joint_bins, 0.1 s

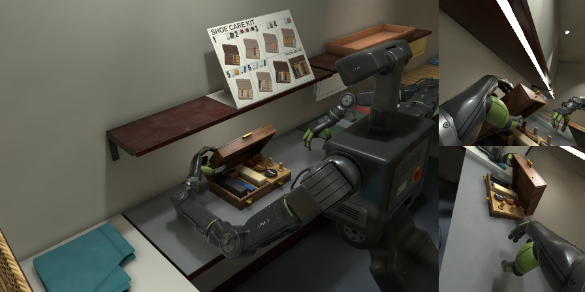R joints 88 86 -102 109 114 -41 -43, 419 -336 89, 6 8 -100, 63 77 10, 50, tips 15 14 124, 24 79 125, 7 79 125, -10 40 66, -22 38 59. L joints 38 21 -22 59 137 -66 -43, 564 86 171, -20 -97 -11, -75 22 -63, 54, tips 15 -12 124, 24 -81 125, 7 -81 125, -10 -40 66, -21 -39 60. Torso joints 392. Base. Camera -369 923 913, 65 -59 -48, -70 -72 -6

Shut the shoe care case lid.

128 128 128 128 128 128 128 135 128 128 128 128 128 128 128 128 128 128 128 128 128 128 128 128 128 128 126 128 125 127 143 128 128 128 128 128 128 128 128 128 128 128 128 128 128 128 128 128 128 128
